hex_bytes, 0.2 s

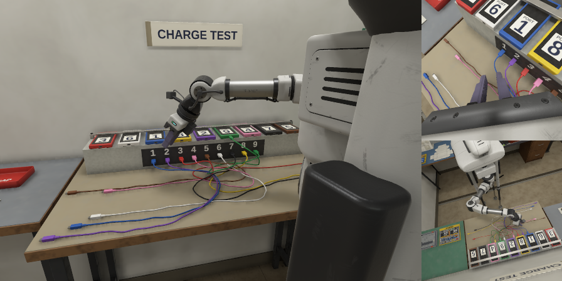R -141 269 742, -53 82 23, 39 -1 92, 21. Base. Camera 410, 0 33 94, 100 0 0

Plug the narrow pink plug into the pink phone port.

9276089A59868095E9CF6800800800
